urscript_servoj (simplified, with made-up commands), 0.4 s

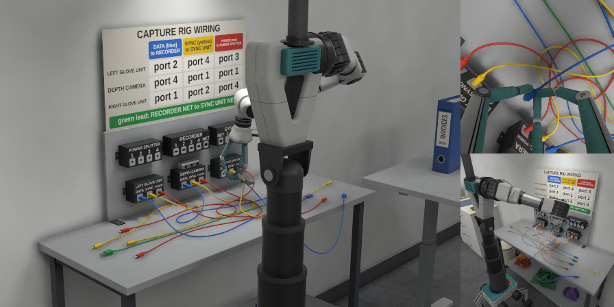R joints 63 66 -93 115 58 -63 -54, 514 -334 95, 18 1 -98, -34 94 -5, 7, tips 0 -15 199, 2 4 195, -8 5 198. Torso joints 487. Base. Camera -1193 1428 843, 68 -69 -26, -71 -70 1
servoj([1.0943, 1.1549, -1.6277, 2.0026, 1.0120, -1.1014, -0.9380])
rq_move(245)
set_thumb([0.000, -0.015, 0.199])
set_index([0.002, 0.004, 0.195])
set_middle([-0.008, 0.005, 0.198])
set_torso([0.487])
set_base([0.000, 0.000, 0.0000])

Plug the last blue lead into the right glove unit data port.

servoj([1.1410, 1.0969, -1.6364, 1.8030, 1.1089, -1.0728, -1.0034])
rq_move(255)
set_thumb([0.001, -0.003, 0.195])
set_index([-0.004, -0.002, 0.192])
set_middle([0.001, -0.007, 0.193])
set_torso([0.486])
set_base([0.000, 0.000, 0.0001])
